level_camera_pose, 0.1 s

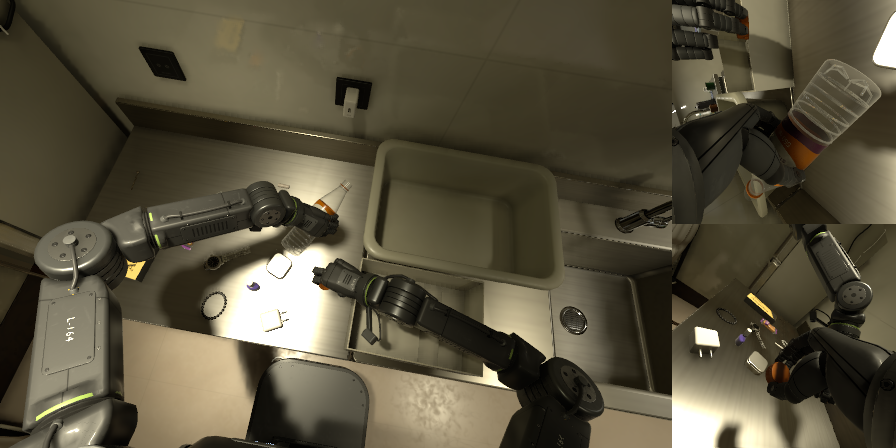R 10 714 151, -27 95 18, -84 -32 43, 23, tips 13 20 104, 20 55 105, 5 55 105, -8 36 47, -18 36 43. L -9 734 319, 22 74 63, -75 -28 59, 51, tips 12 -6 104, 18 -70 105, 3 -71 105, -10 -71 102, -24 -67 92. Base. Camera 1666, 4 92 38, 100 -5 0
R502678288473595518416468543023t500500500i500500500m500500500r500500500l500500500 L498683330522574563425472559051t500500500i500500500m500500500r500500500l500500500 B500500500

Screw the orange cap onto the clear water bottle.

R509661293454586522414451516008t502516496i499491497m500493497 L490675323534553577434456560037t501485499i500508499m500505499r499501500l500499500
